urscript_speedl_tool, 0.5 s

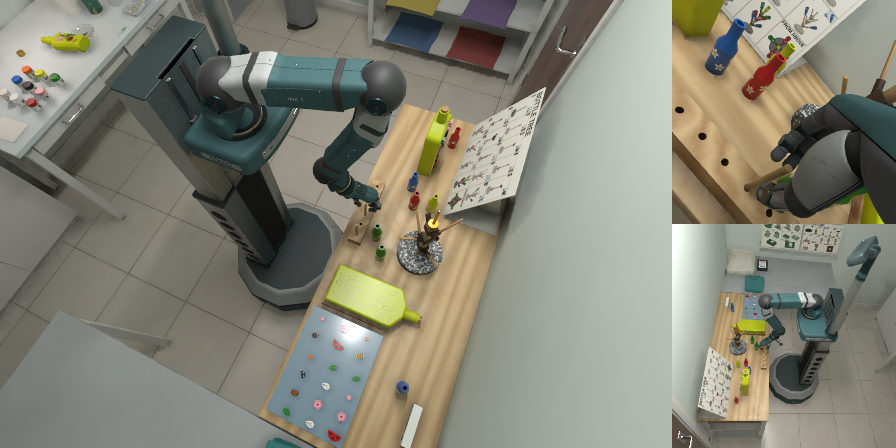R 38 1064 533, 0 100 0, 98 0 -21, 24, tips 15 27 125, 21 66 125, 4 67 126. Base. Camera 1163, -5 91 40, 100 6 0

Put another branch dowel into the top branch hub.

speedl(in_tool([0.000, 0.000, 0.000, 0.00, 0.00, 0.00]), a=5)
rq_move(227)
set_thumb([0.000, 0.015, 0.000])
set_index([0.000, -0.016, 0.000])
set_middle([0.000, -0.018, 0.000])
set_base([0.000, 0.000, 0.000])
